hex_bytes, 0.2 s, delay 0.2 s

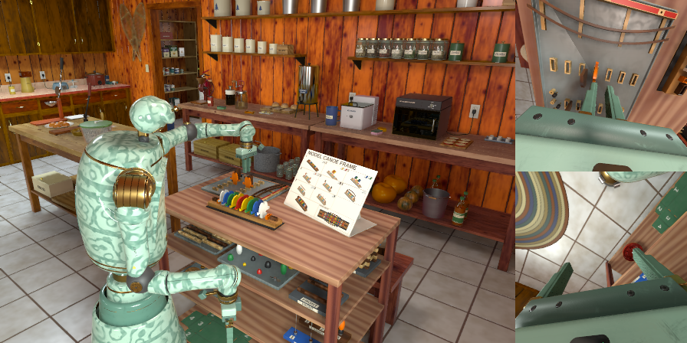R -97 951 1052, 0 100 0, -15 0 99, 110. L -54 644 1825, 0 100 -1, -65 0 -76, 16. Base. Camera 1569, 0 34 94, 100 0 0

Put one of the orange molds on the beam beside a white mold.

8008008008008008000007FE7F2839800800800DAA800800800
